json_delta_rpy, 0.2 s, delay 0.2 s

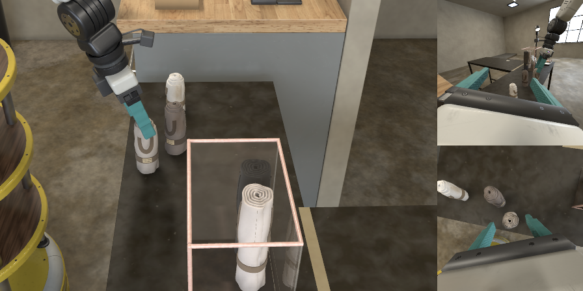R 591 -168 127, 28 13 -95, 40 -92 0, 80. L 548 220 238, 59 -81 -7, -78 -55 -29, 110. Camera 694 -1105 770, 5 80 -60, 100 -5 2

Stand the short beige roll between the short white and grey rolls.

{"right": {"position": {"x": 4.1, "y": 1.6, "z": -13.3}}, "left": {"position": {"x": 0.0, "y": -0.1, "z": 0.0}}}
